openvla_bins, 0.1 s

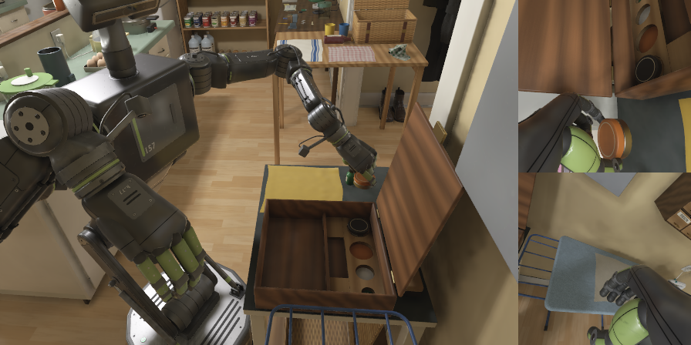R -114 120 458, 5 79 61, 86 27 -43, 46, tips 15 16 124, 21 77 125, 4 77 125, -12 78 122, -28 80 109. L 308 13 1033, 48 52 71, -50 -50 71, 35, tips 15 -12 124, 15 -80 125, 6 -45 63, -10 -43 56, -22 -41 51. Base. Camera 761, -5 -79 -60

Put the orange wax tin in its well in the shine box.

128 128 128 128 128 128 124 128 128 128 128 128 128 128 128 128 128 128 128 128 128 128 122 137 112 128 130 129 53 128 128 128 128 128 128 128 128 128 128 128 128 128 128 128 128 128 128
